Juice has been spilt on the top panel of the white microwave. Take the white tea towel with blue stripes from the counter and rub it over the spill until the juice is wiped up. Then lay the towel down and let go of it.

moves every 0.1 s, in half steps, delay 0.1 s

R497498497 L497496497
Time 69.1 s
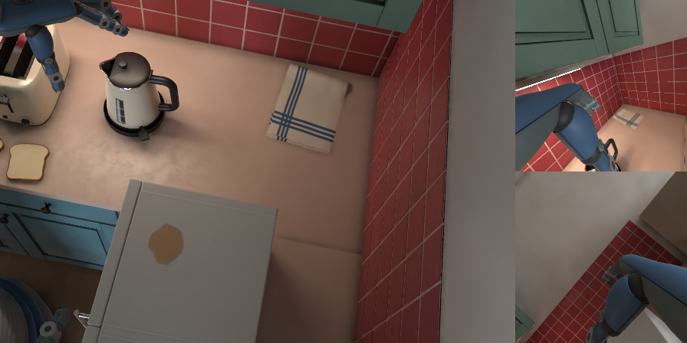C564 R457775291568504574573484434154t526483696i537667699m507668700r478668694e344716194 L435782451541591497431529433154t526517696i537333699m507332700r478331694e341783515

Li499500500m500503500
R497498497 Li496500500m500531498r500517502
Li493500499m501569477r500566490
Li492500499m503584440r502593454
L496496499i494499499m503560434r504577417
Lm503524454r504534428
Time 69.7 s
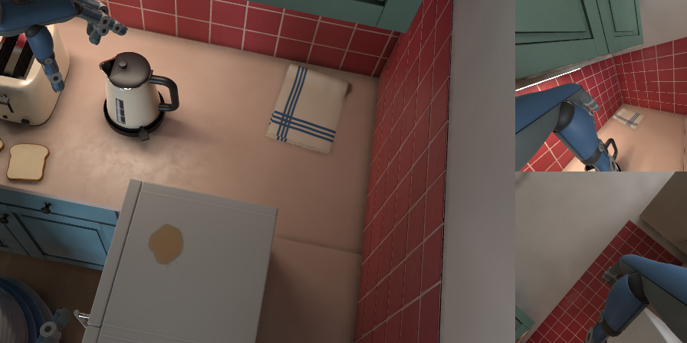C564 R457775291568504574573484434154t526483696i537667699m507668700r478668694e344716194 L435782451541591497431528433122t526517696i530333698m508406672r478402679e341783515

Li499500500m501506482
Lm500502490r500500490
Lm500500493
R497496497 L497500497r500500499
R497494497e499504504 L497504497e502506500
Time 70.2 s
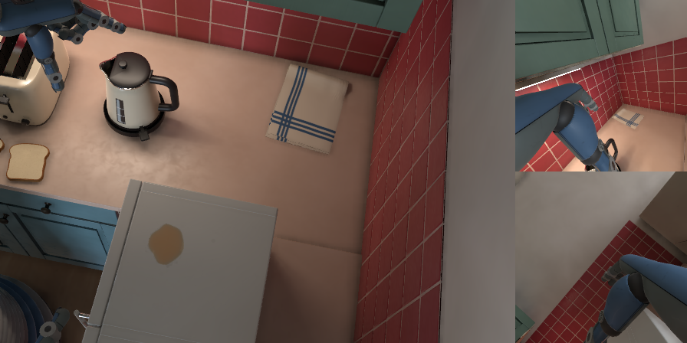C564 R457775291568504574573484434154t526483696i537667699m507668700r478668694e344716194 L435782451541591497431529433110t526518696i527333697m510430621r482436607e341783515

Re493508505 L497514497e502516500
Re485514505 L497524497e502526500
Re479520504 L497532497e502534500
Re472524504 L497540497e502542500
Re471526504 L497544497e502546500
